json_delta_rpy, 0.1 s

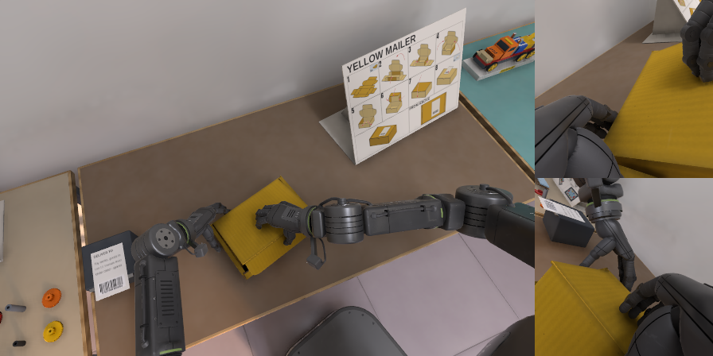R 471 14 111, 11 23 -97, 90 38 19, 61, tips 15 1 104, 17 73 105, 4 75 105, -10 71 102, -22 70 93. L 564 103 65, -30 -29 -91, -69 73 0, 81, tips 13 9 103, 18 -89 104, 4 -89 105, -10 -89 102, -23 -87 86. Base. Camera 296 134 793, 39 -25 -89, -59 -81 -3

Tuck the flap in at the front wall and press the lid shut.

{"right": {"position": {"x": 1.1, "y": 0.4, "z": 7.1}, "rotation": {"roll": 0.4, "pitch": -0.3, "yaw": -0.1}, "grip": 0.71, "thumb": {"thumb_x": 0.0, "thumb_y": -1.1, "thumb_z": 0.0}, "index": {"index_x": 0.0, "index_y": 2.3, "index_z": -0.1}}, "left": {"grip": 0.87}}
